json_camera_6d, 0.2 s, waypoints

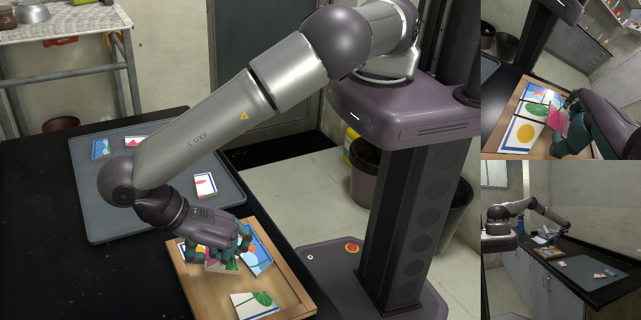R -35 170 777, 10 80 59, 99 -15 3, 31, tips 15 15 111, 15 78 111, 6 45 62, -10 43 56, -22 42 51. Base. Camera 623, -1 -83 -56
{"arm": {"position": [-0.035, 0.170, 0.777], "rotation": [-0.113, -0.581, 0.806, 0.988, -0.151, 0.029], "gripper": 0.031, "thumb": [0.015, 0.015, 0.111], "index": [0.015, 0.078, 0.111], "middle": [0.006, 0.045, 0.062], "ring": [-0.010, 0.043, 0.056], "little": [-0.022, 0.042, 0.051]}, "base": [0.000, 0.000, 0.000]}

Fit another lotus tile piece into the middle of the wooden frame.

{"arm": {"position": [-0.009, 0.188, 0.764], "rotation": [-0.390, -0.513, 0.765, 0.913, -0.322, 0.250], "gripper": 0.015, "thumb": [0.015, 0.021, 0.110], "index": [0.016, 0.072, 0.110], "middle": [0.006, 0.044, 0.063], "ring": [-0.010, 0.043, 0.056], "little": [-0.021, 0.042, 0.051]}, "base": [0.000, 0.000, 0.000]}
